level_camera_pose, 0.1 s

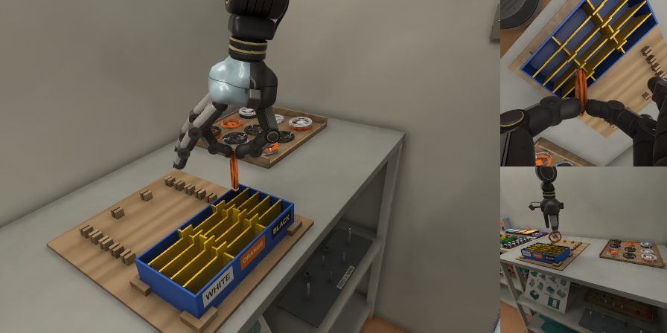R -47 298 582, -20 98 -1, -97 -20 -13, 4, tips 0 -15 158, 30 95 176, 0 12 161, -30 95 176. Base. Camera 1339, -3 49 87, 100 5 0
R488575395480598499403480487004t500500500i500500500m500500500r500500500 B500500500

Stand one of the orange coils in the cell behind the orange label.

R483574391479598502402479504000t500508496m500488493r500499501
